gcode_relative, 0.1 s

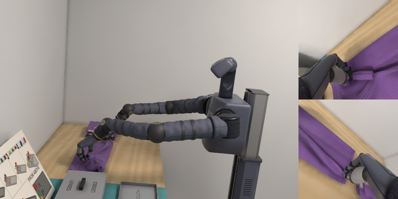R 661 -269 833, 0 0 -100, 100 2 0, 0, tips 15 39 125, 22 51 126, 5 51 126, -12 47 122, -28 49 109. L 742 73 839, 0 0 -100, -100 -2 0, 0, tips 14 -40 125, 23 -50 126, 4 -49 125, -13 -47 122, -27 -49 110. Base. Camera 464 1725 1536, -1 -98 -21, -100 -1 9

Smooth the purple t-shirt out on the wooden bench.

T2 G91 G1 X-1.4 Y0.0 Z0.0
